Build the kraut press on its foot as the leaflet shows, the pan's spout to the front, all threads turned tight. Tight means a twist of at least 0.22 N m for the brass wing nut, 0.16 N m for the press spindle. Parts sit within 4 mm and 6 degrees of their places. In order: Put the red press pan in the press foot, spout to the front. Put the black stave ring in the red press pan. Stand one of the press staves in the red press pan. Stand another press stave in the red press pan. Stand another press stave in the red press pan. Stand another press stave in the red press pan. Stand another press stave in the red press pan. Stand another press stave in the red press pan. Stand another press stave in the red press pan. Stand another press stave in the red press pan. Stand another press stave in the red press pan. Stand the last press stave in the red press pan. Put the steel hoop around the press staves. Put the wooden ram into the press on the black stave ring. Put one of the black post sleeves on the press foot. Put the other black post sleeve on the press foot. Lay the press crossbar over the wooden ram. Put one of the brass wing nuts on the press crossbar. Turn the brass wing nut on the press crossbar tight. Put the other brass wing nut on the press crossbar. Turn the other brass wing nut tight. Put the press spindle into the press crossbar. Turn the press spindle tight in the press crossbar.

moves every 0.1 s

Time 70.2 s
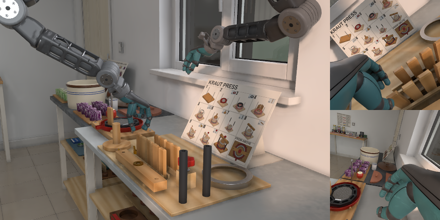C513 R525540612455589506471480593020t515529624i523564625m506564626r490540566e603490512 L477584535500600500413500451028t515475625i524431626m507432626r490459566e381485513

Le500500501
hold
L500501500
L500508501
L500516502t500494500i500506500m500506500
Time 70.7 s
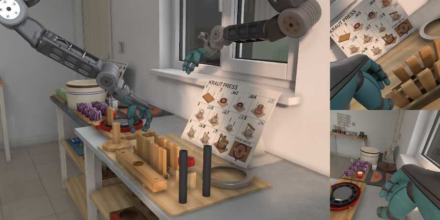C513 R525540612455589506471480593020t515529624i523564625m506564626r490540566e603490512 L477586536500600500413500451028t515474625i524432626m507432626r490459566e381486513

L500519502500499500500
L500518500t500494500i500507500m500506500
L500512499t500495500i500507500m500506500
Lt500495500i500507500m500506500
